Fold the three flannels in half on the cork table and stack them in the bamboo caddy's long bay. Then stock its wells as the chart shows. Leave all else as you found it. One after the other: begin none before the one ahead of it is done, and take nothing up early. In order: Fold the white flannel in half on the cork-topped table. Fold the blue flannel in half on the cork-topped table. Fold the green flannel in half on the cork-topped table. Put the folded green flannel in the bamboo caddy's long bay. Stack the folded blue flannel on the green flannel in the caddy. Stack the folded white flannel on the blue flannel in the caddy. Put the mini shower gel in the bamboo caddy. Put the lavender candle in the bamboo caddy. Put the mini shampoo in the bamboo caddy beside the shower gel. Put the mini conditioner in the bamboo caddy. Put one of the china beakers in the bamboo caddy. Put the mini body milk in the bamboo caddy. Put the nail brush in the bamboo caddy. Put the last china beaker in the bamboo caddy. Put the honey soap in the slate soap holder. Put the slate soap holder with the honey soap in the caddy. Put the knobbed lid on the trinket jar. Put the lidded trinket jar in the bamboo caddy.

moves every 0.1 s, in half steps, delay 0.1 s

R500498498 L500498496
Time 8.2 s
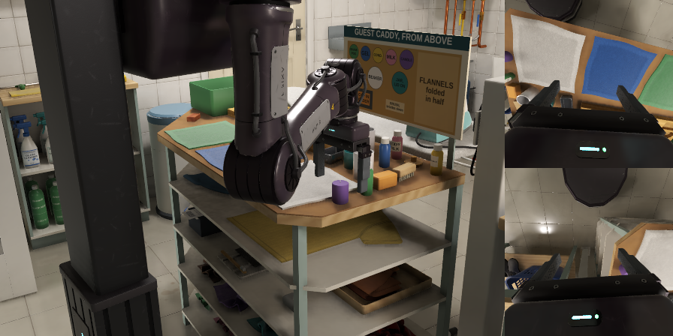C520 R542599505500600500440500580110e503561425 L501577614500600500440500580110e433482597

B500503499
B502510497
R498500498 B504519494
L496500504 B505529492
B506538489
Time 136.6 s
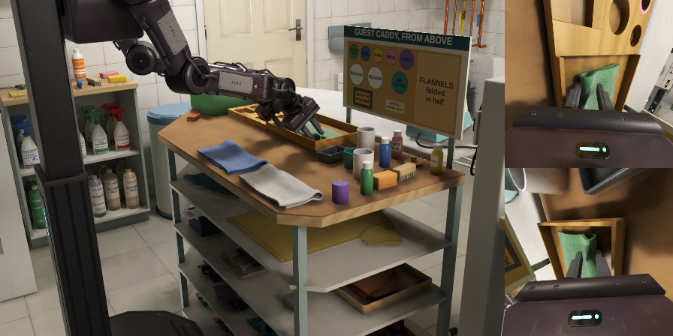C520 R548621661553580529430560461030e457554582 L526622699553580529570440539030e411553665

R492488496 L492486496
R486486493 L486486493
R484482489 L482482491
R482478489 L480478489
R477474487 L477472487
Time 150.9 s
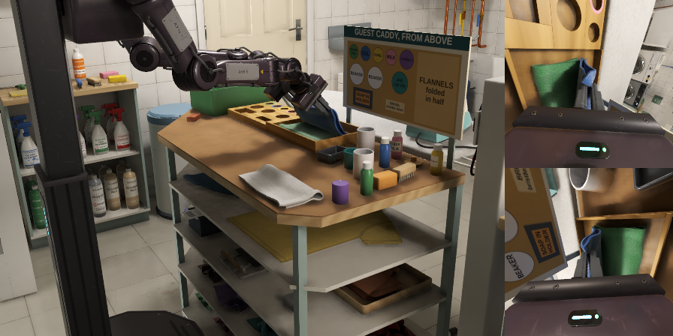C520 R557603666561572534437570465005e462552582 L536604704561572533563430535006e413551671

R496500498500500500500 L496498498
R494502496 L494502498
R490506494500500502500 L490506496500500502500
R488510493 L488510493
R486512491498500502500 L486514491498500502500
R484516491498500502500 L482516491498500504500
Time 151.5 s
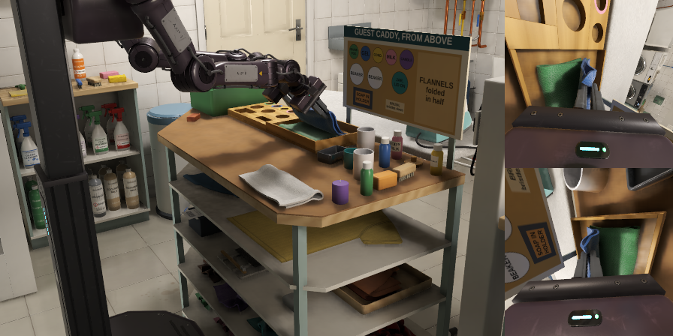C520 R555606665560573533436568464005e461553581 L534606703560573533564432535006e412552671

R484516491498500502500 L482516491
R484516489498500502500 L482518491498500502500
R484516489500500502500 L484516491498500504500
R484516491500500504500 L484516491
R484516491498500504500 L484518491498500504500
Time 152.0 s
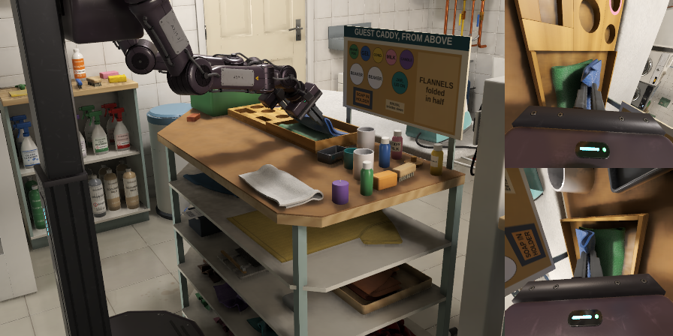C520 R551611663558575532434566464005e459554579 L530611701558575532566434536006e410553670

R484518491498500504500 L484518491
R486518491498500504500 L486514491498500504500
R488516491498500504500 L486516493
R488514493498500504500 L488516493498500504500
R488516493498500504500 L488516493498500504500
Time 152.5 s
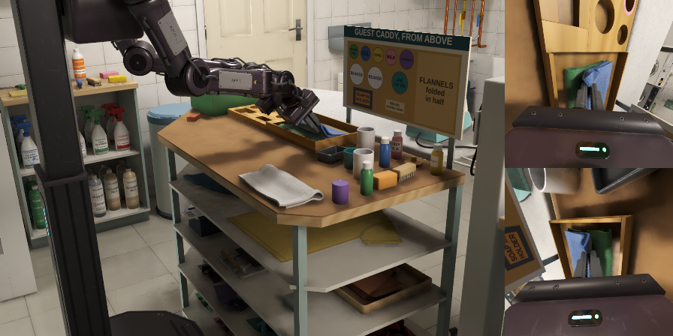C520 R548616661555578530432563462005e458555579 L527616699555578530568437538006e409554669

R490514494 L490512496498500502500
R490512494498500502500 L490512496498500502500
R492508496498500502500 L492508496
R494504498 L494504496500500502500
R498500498500500502500
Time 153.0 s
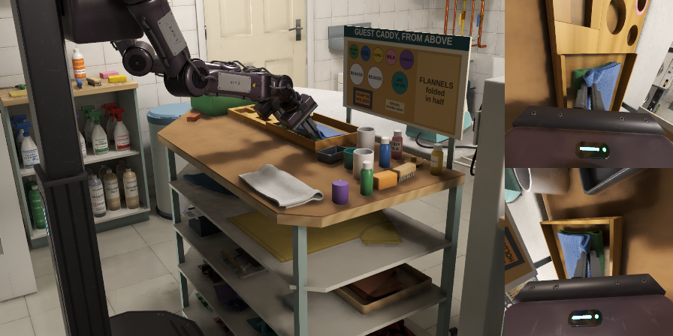C520 R546619660553579529431561461005e457555579 L525619698553579529569439539006e408554669

hold
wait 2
L498498500
R500496500500500500513 L500496500500500500512
R502494502 L502494502
R504494502500500500519 L504494502500500500518
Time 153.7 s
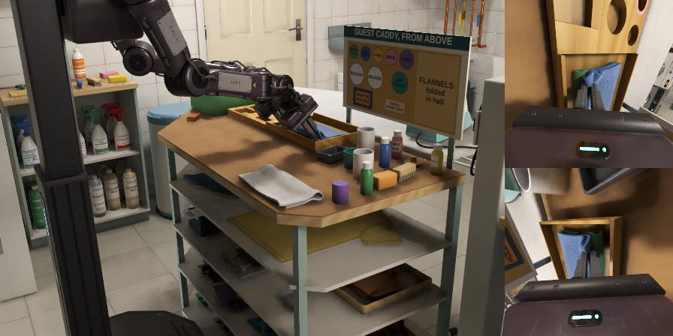C520 R546619660553580529430560461005e457554579 L525619698553580529570440539006e409554669

R504494502 L504494502
R502492502500500500525 L504492502500500500515
R500492500 L500492500
R498492498 L496492498
R492490494 L492490496
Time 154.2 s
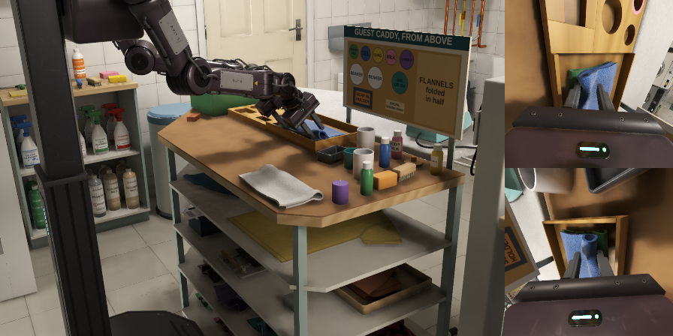C520 R547618661553580529430560461030e458554580 L526618699553580529570440539030e409554669

R488486493 L488486493
R484480491 L484482491
R480476489 L480478489
R477474485 L477472487
R475468483e481508485 L473468485
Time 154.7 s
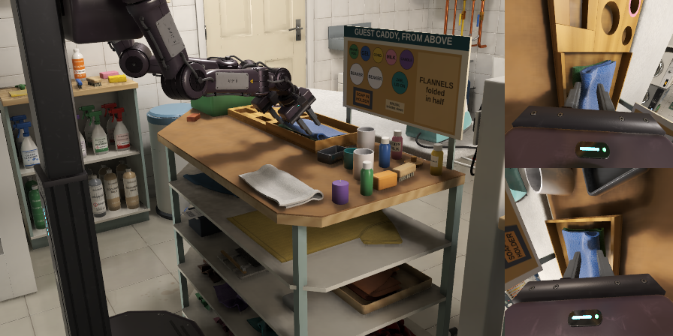C520 R543613658553580529430560461030e455557575 L522613696553580529570440539030e404556669

R467470483498500502500 L467468483498500502500
R459474480496500506503 L461472480496500506503
R451484474491500514500 L453484476493500514500
R445494468489500520505 L445494472491500520505
R437502467487500523500 L439502467487500523500
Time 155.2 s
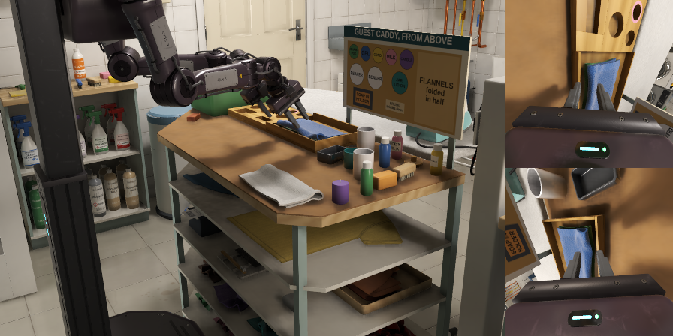C520 R531607652545586525425551458035e449559569 L510607691545586525575449541030e395558668

R433506465485500527503 L433508465485500527508
R432508463485500527500 L432508463485500529500
R430510463485500527503 L432508463485500529500
R430508463483500529500 L431508465483500527500
R430506463483500529500 L431508465483500527505
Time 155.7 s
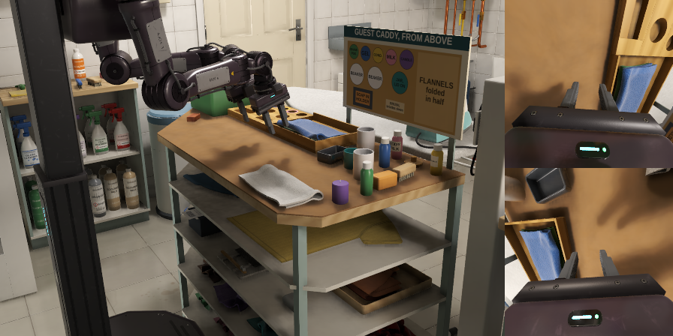C520 R514609644523596513416527453041e446560566 L494609682523596513585474546038e392560665

R430508463485502527500 L432508463485500529500
R432506463485502527505 L433506465485500529503
R437506465485500525500 L437504467487500525500
R447504472487500521500 L447502472489500522500
R461502480491500516500 L463502480491500516500
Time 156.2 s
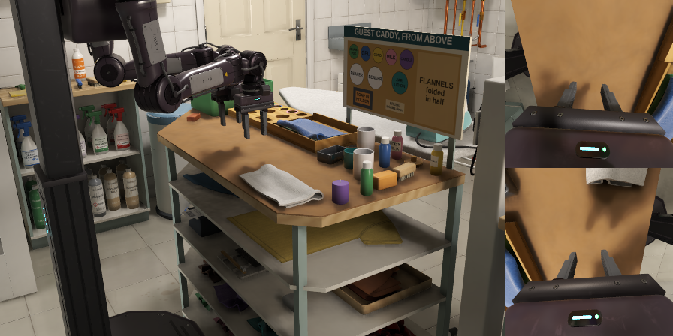C520 R495611633497600498412496452046e441561564 L475611672496600498588504548046e388561658

R476502489496500510500 L476502489494500510500
R488500495 L488500493
R496498498498500502500
hold
hold
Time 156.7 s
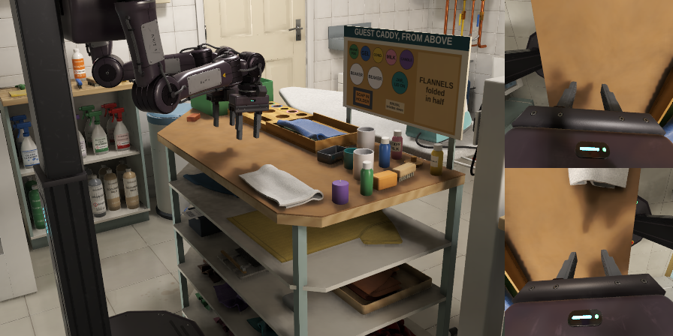C520 R492611632492600495413491452046e440561564 L472612671492600495587509548046e387561656

hold
B500495500
B499486499
B499475499
R502500490 B499465499
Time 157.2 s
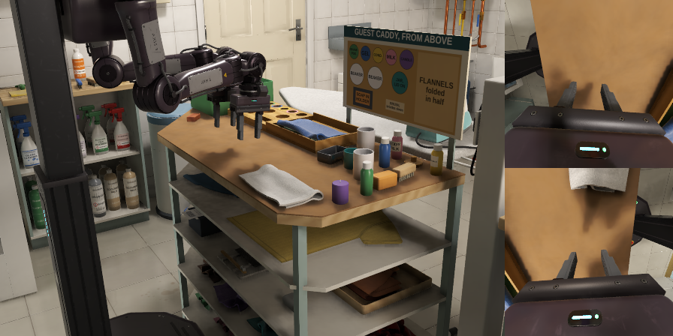C520 R494611628492600495413491452046e443561559 L474612667492600495587509548046e390561651

B499457498
B498451498
B498446498
B498442498
B498440498
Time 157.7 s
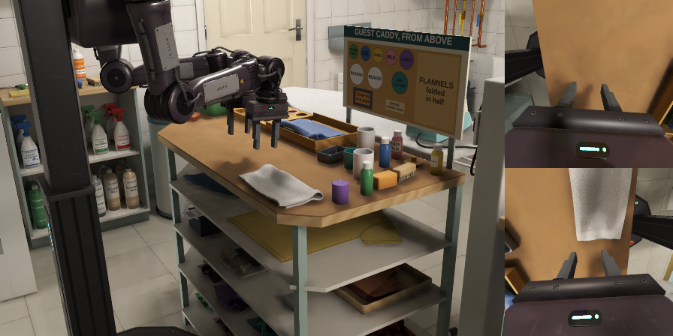C520 R506612604492600495412491453046e452561540 L487612643492600495588509547046e400561633

B498440498
B498441498
B498444498
B498449498
B498456498
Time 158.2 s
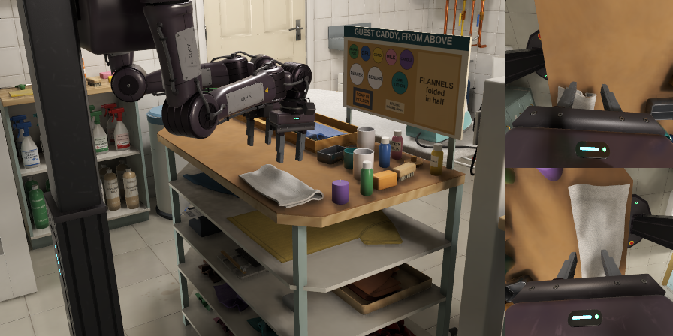C520 R523612572492600495412491454046e469561506 L503612611492600496588509546046e418561598

L496500504 B499463498
B499472499
B500481500
B500491500
hold
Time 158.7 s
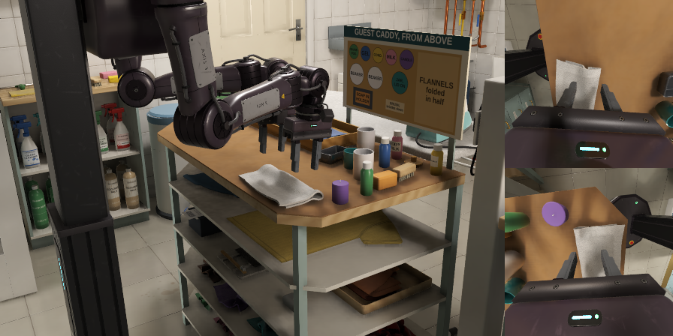C520 R529612559492600496412491454046e476561493 L510612598492600496588509546046e424561586

hold
hold
hold
hold
hold
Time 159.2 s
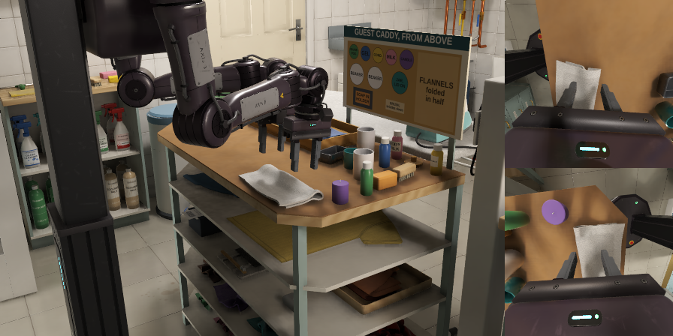C520 R528612560492600495412491454046e475561493 L509612599492600495588509546046e424561586

hold
hold
hold
R500502500 L500502500
R502506500 L502506498
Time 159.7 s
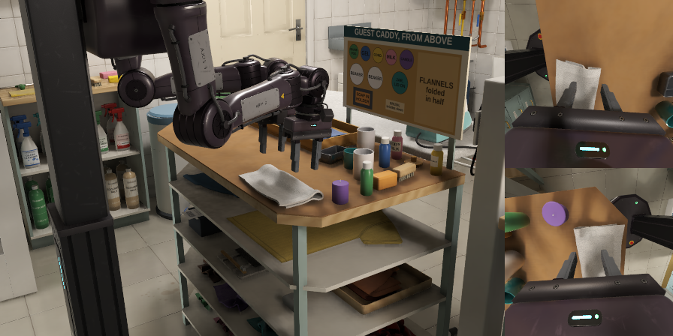C520 R529612560492600495412491454046e475561493 L510612599492600495588509546046e424561586

R506510500500498500500 L506510498500498500500
R510516502 L510516498
R512522503500498500500 L512522501500498500500
R514524503 L514524501
R514524503502498500500 L512524501500498500500
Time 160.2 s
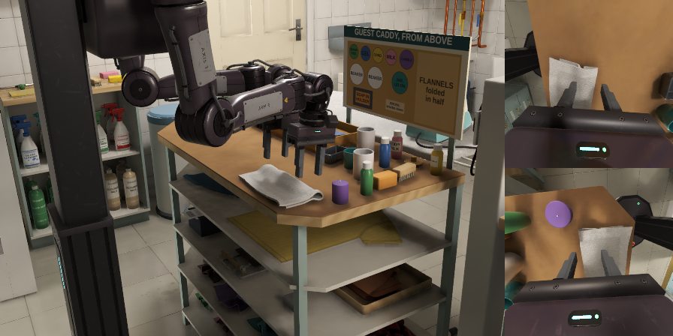C520 R532617560492600495412490453046e476560496 L513617599492600495588510547046e428560586

R512522503502496500500 L510522498
R506520500 L506518498500498500500
R504518500 L504518498
R500516498 L500516500
R498514500 L500514500
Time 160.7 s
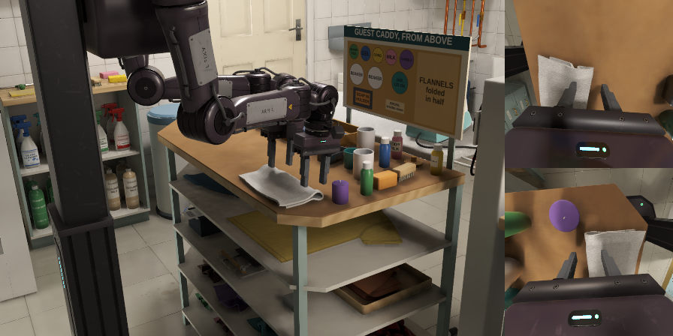C520 R534622561491600495413490451046e477560498 L515623599491599495587510549046e430560586

R498514500 L498514500
R500514500 L498514500
R498514498 L498512500
R498510498 L498510500
R498506498 L498508500
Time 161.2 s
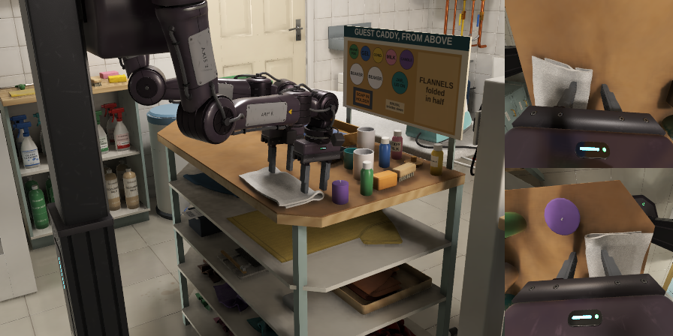C520 R534627561492600496413490451046e476560499 L515627599492600495587510549046e431560586

R498504500 L496506498
L496506498
hold
hold
R498500500500500498496 L496504500502500498496
hold
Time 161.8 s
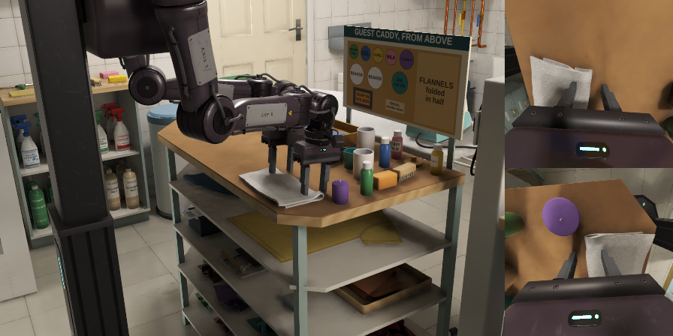C520 R534627561492600496413490451046e476560499 L515627599491600495587510549046e431560586

R498500500500500500500 L496504500500500500500
hold
hold
L498504500
R500500500500500500496 L498504500500500498495
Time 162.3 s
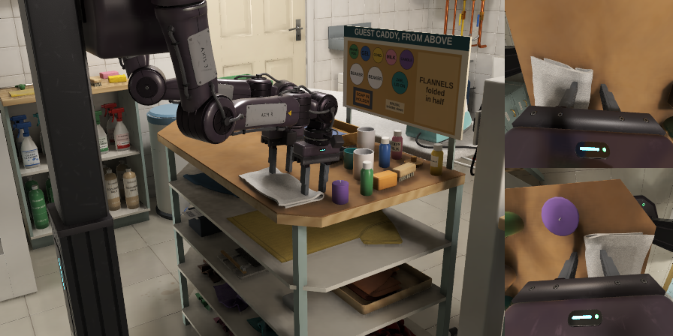C520 R534628561492600495413490451042e477560499 L515627599491600495587510549042e431560586

R498500498 L496504500
R498500498500500500496 L496504500500500500496
R496500498 L494504498
R496500498500500502495 L496504498500500502495
R494500496498500502500 L494504498
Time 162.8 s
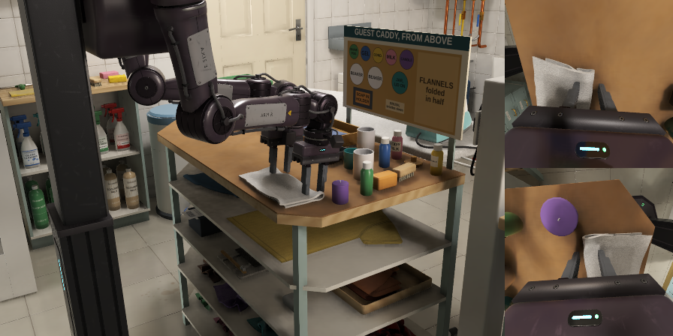C520 R534627561491599495413490451035e476560499 L514627599491599494587511549034e431560586

R494500498498500502496 L496504498500500500496
R494500496 L494504498500500502500
R496500498500500502495 L494504498500500502495
R494500496498500504500 L494506498498500502500
R492500496498500504496 L494504498498500502494
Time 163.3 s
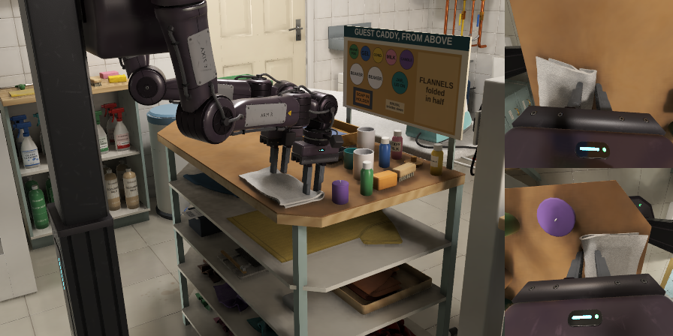C520 R533627560489599494414487451021e477560500 L513627598488599493586514549022e432560586

R492502496498500504500 L492504496498500502500
R492502498498500504495 L494506498498500502495
R494500498496500506500 L492506496498500504500
R494500496496500506495 L490506496498500506493
R494500496496500506500 L490506496498500508500
